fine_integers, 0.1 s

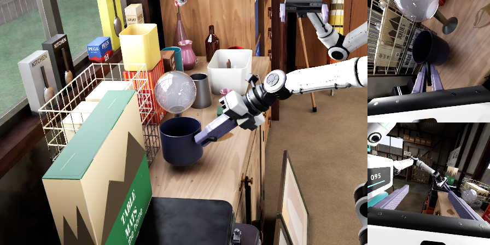R 376 -70 296, -5 100 -7, 100 6 6, 128. L 628 456 114, 79 9 -61, -47 -55 -69, 13. Camera 361 1460 729, 26 -84 -47, -96 -25 -9
37615,-6962,29609,-11893,-13286,-11775,12800,62774,45609,11386,-21886,11098,-10128,1329

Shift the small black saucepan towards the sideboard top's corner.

37576,-6985,29614,-11891,-13288,-11779,12800,62761,45604,11559,-21838,11041,-10263,21
